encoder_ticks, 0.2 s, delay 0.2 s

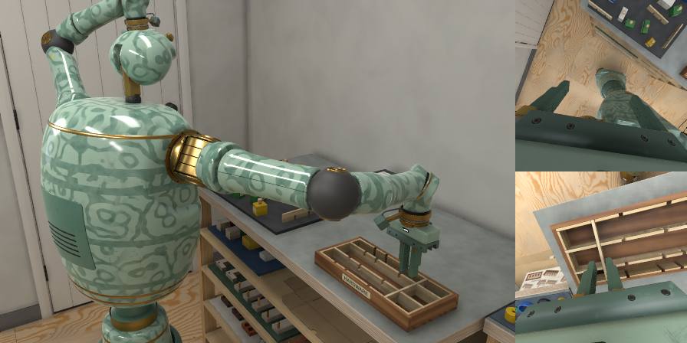R joints 65 94 -71 90 120 -94 -136, 352 -603 93, -1 -1 -100, 33 94 -1, 18. L joints 168 51 -106 110 -93 141 -172, 287 239 485, 10 0 -100, 0 -100 0, 110. Torso joints 336. Base. Camera -587 -940 680, 72 61 -34, 64 -77 -1
2793,3116,1244,3075,3408,983,501,18,3964,2626,843,3298,985,3656,90,110,336,0,0,2048

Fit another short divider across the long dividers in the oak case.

2794,3115,1246,3077,3409,976,506,18,3964,2629,840,3298,982,3657,86,110,336,1,3,2048
